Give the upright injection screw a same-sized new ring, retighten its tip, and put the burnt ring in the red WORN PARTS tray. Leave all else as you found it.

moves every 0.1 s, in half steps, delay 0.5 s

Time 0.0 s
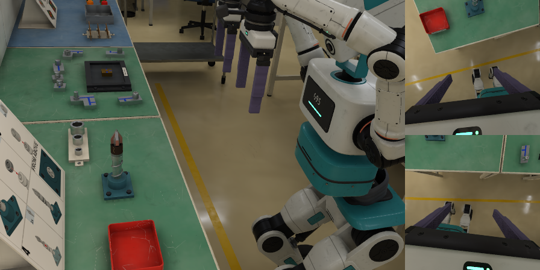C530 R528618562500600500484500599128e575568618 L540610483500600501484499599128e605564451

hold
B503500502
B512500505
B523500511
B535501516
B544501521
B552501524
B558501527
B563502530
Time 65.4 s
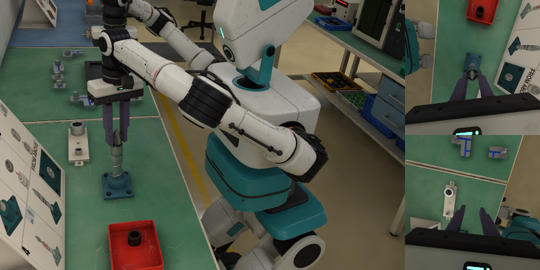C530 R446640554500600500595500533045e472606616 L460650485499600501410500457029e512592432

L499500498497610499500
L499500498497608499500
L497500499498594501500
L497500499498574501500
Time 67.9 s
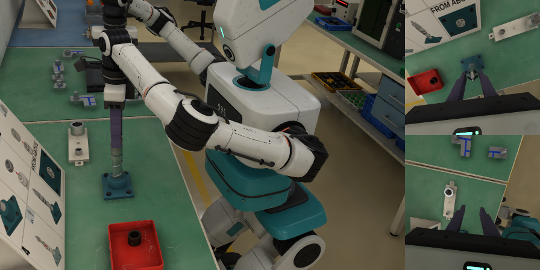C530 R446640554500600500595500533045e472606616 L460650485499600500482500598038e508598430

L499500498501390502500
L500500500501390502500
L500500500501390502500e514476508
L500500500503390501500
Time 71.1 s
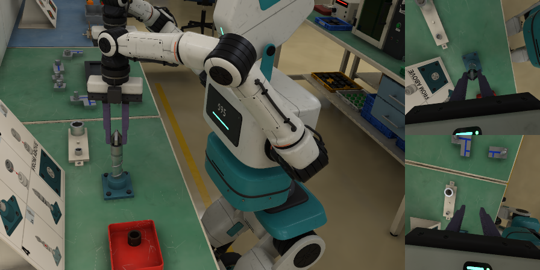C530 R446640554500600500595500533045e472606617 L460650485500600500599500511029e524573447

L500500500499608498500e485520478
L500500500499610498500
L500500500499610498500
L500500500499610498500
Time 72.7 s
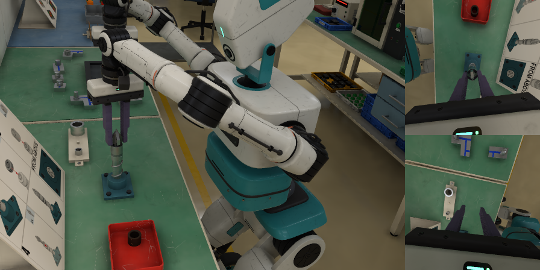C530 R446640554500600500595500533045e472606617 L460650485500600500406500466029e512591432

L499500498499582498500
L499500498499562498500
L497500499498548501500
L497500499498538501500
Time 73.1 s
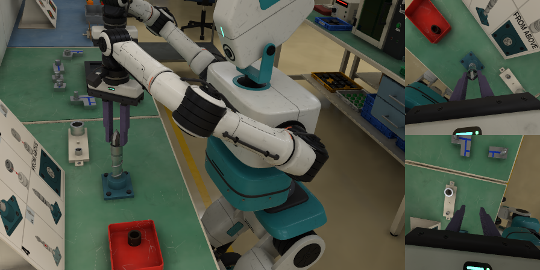C530 R446640554500600500595500533045e472606617 L460650485500600500417500555029e510595431

L497500499498530501500e501498504
L497500499498522501500
L498500501500514500500
L500500500
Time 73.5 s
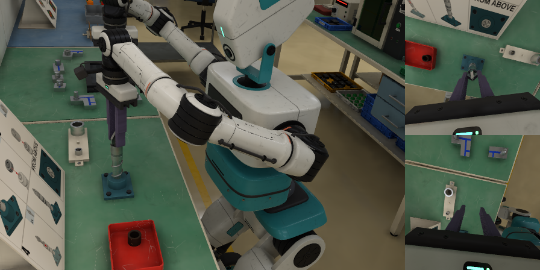C530 R446640554500600500595500533045e472606617 L460650485500600500445500584029e508598430

hold
hold
hold
L500500500500504500531
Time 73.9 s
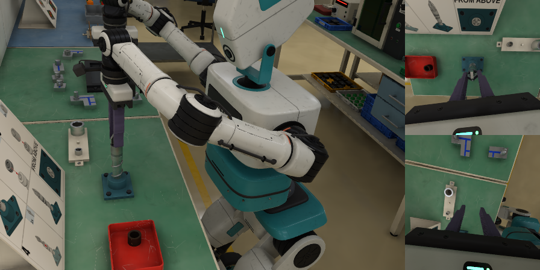C530 R446640554500600500595500533045e472606616 L460650485500600500458500591030e509598430

hold
hold
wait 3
L500490500500498500500
L500464500500494500500
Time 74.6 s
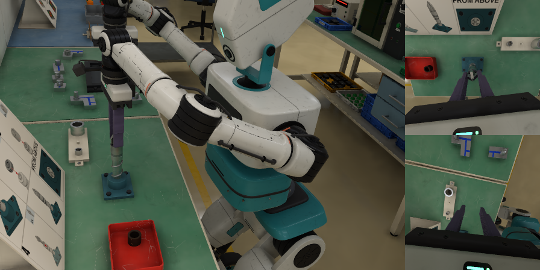C530 R446640554500600500595500533045e472606616 L460650485499600500459500591046e509598430

L502436499500490500500e512460521
L507414495499484498500e526440529
L519410482498480501500e541432517
L544430458498480501500e552444474
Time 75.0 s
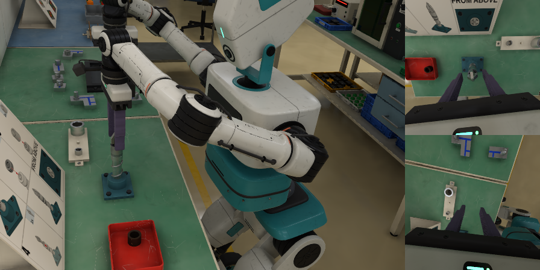C530 R446640554500600500595500533045e472606616 L459649485499600500459500591060e509598430

L564454437500480500500e557464437
L571472428502480499500e568468427
L567482434501484497500e569474433
L555486447499488498500
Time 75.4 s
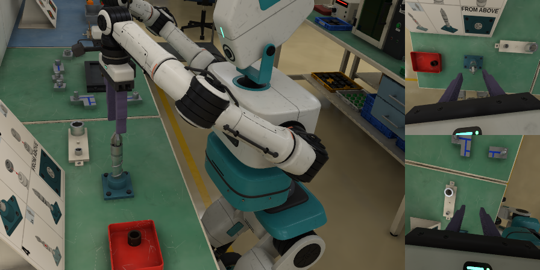C530 R446640554500600500595500533045e472606616 L461632483500600499449500586060e514587435

L538492464499490498500
L517498483
hold
hold
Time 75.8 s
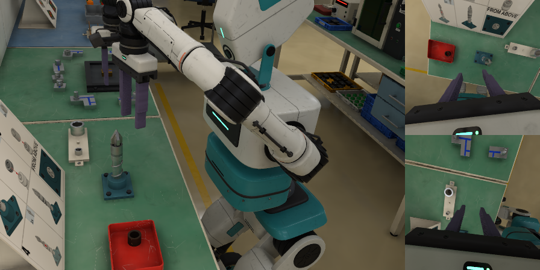C530 R446640554500600500594500533045e472606616 L477624468499600500437500578060e529579420

L500500500
hold
hold
hold
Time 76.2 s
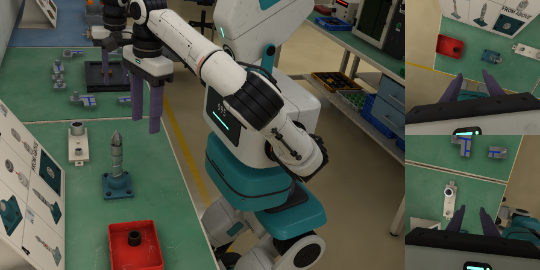C530 R446640554500600500595500533045e472606617 L481624465500600500434500575060e533579416

hold
hold
hold
hold
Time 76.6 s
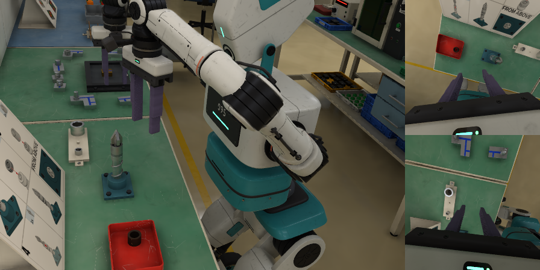C530 R446640554500600500595500533045e472606617 L481624464500600500434500576060e533579416

hold
hold
hold
hold
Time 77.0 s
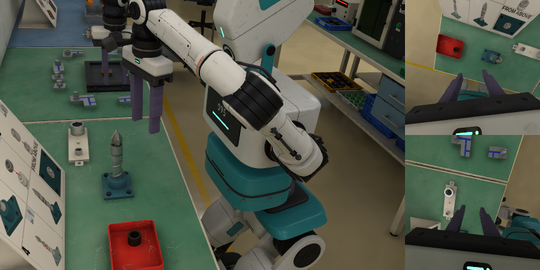C530 R446640554500600500595500533045e472606617 L481624464500600500434500576060e533579416

done
